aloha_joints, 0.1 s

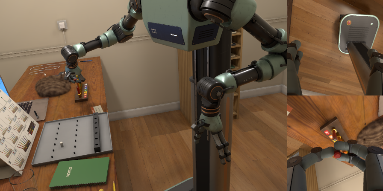R joints -11 57 95 26 -94 54, 347 -633 906, -14 -53 -84, 69 -66 30, 0, tips 0 -10 129, 12 6 130, -12 8 130. L joints -57 14 141 8 -83 101, 130 259 841, 0 0 -100, 0 -100 0, 126, tips 0 75 145, 12 -74 147, -12 -74 147. Torso joints 788. Base. Camera 698 873 1429, -42 -81 -40, -86 50 -9
[-0.995, 0.242, 2.455, 0.134, -1.448, 1.759, 1.00, 0.000, 0.075, 0.145, 0.012, -0.074, 0.147, -0.012, -0.074, 0.147, -0.187, 1.002, 1.663, 0.447, -1.634, 0.944, 0.00, 0.000, -0.010, 0.129, 0.012, 0.006, 0.130, -0.012, 0.008, 0.130, 0.788, 0.000, 0.000, 0.000]

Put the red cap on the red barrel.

[-0.995, 0.243, 2.455, 0.134, -1.448, 1.759, 1.00, 0.000, 0.075, 0.145, 0.012, -0.074, 0.147, -0.012, -0.074, 0.147, -0.183, 0.984, 1.653, 0.417, -1.630, 0.937, 0.00, 0.000, -0.007, 0.127, 0.012, 0.003, 0.129, -0.012, 0.005, 0.129, 0.788, 0.000, 0.000, 0.000]
